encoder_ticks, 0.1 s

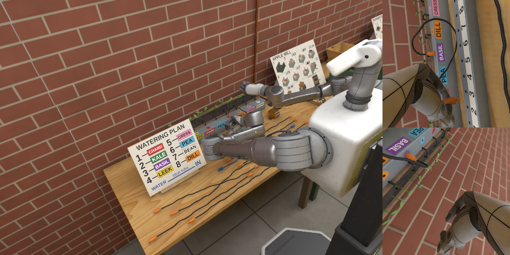R joints 46 54 -64 98 -37 -43 25, 777 -234 259, 90 -43 -10, 44 89 9, 11, tips 17 31 122, 18 71 123, 7 47 80, -11 44 71. L joints 61 21 -86 95 7 -92 41, 666 25 89, 39 66 -64, -82 56 8, 5, tips 16 -31 121, 20 -55 123, 7 -48 68, -11 -47 60. Torso joints 763. Base. Camera -227 740 1003, 70 -38 -60, -55 -83 -12
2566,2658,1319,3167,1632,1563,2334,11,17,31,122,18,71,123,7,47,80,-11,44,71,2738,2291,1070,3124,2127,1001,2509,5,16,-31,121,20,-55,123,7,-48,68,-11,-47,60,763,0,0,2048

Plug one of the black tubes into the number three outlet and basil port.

2566,2658,1320,3167,1631,1563,2334,12,16,31,122,18,70,123,7,47,80,-11,44,71,2742,2272,1044,3093,2109,995,2529,0,18,-53,114,25,-35,109,7,-48,68,-11,-46,60,763,0,0,2048
